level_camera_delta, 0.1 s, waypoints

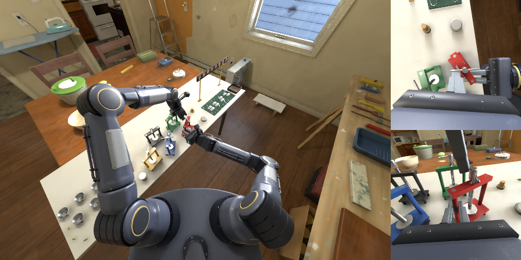R -69 701 503, -65 38 66, 71 0 70, 12. L -80 622 546, 21 97 15, 56 0 -83, 0. Camera 768, 0 81 59, 100 0 0

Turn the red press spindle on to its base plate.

R501501500500501501489 L515500516500499499500
